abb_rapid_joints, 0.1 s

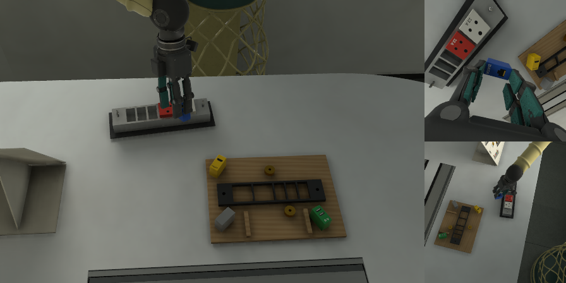R joints 139 57 40 119 94 65 -57, 687 -332 134, 27 -4 -96, 91 35 24, 44. Torso joints 779. Base. Camera 1429 -488 969, -58 20 -79, 29 96 2
MoveAbsJ [138.6,56.7,39.6,119.3,94.0,64.8,-56.5], vmax, fine, tool0;
g_MoveTo 43.7;
Set_torso [779.4];
Set_base [0.0,0.0,0.0];

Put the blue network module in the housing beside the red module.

MoveAbsJ [140.6,60.3,37.0,118.7,102.0,71.4,-48.2], vmax, fine, tool0;
g_MoveTo 34.2;
Set_base [0.1,0.0,0.0];
